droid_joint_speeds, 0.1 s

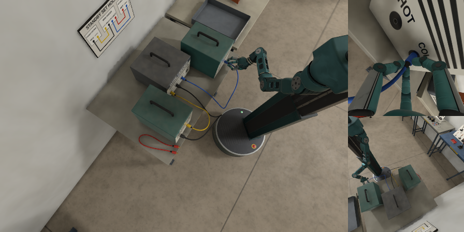R joints 102 20 71 42 -105 -8, 151 -469 862, 57 -55 -62, -38 -84 39, 12, tips 0 -12 152, 21 12 151, -7 4 152. Torso joints 739. Base. Camera 735 234 2102, -4 -29 -96, -98 22 -3

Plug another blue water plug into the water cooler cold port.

[0.01, -0.02, 0.02, 0.00, -0.01, -0.01, 1.00, 0.000, 0.000, 0.000, 0.000, 0.000, 0.000, 0.000, 0.000, 0.000, 0.000, 0.000, 0.000, 0.00]
